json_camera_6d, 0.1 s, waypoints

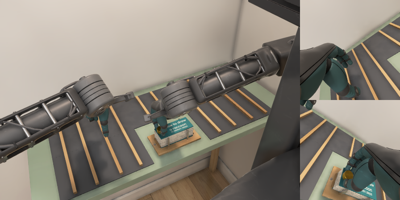R 34 90 794, 6 77 64, -30 -60 74, 19, tips 14 29 124, 23 63 125, 6 63 125, -11 43 56. L -144 73 746, 5 76 65, 42 58 -70, 61, tips 15 -9 124, 24 -85 125, 6 -85 125, -10 -40 66. Base. Camera 1469, -6 -77 -63
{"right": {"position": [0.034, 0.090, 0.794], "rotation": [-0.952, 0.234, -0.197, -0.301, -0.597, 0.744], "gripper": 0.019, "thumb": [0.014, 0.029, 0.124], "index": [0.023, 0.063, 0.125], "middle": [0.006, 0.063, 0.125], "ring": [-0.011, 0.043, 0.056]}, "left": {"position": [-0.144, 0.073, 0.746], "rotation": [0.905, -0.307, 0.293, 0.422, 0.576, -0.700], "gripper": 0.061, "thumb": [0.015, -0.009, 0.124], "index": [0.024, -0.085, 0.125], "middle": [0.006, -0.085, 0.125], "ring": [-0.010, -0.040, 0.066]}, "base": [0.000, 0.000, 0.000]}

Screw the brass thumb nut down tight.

{"right": {"position": [0.034, 0.091, 0.795], "rotation": [-0.995, -0.001, 0.104, 0.080, -0.640, 0.764], "gripper": 0.005, "thumb": [0.016, 0.039, 0.121], "index": [0.023, 0.059, 0.124], "middle": [0.006, 0.057, 0.123], "ring": [-0.011, 0.043, 0.056]}, "left": {"position": [-0.144, 0.074, 0.747], "rotation": [0.905, -0.307, 0.293, 0.422, 0.576, -0.700], "gripper": 0.062, "thumb": [0.015, -0.009, 0.124], "index": [0.024, -0.084, 0.125], "middle": [0.006, -0.085, 0.125], "ring": [-0.010, -0.040, 0.067]}, "base": [0.000, 0.000, 0.000]}
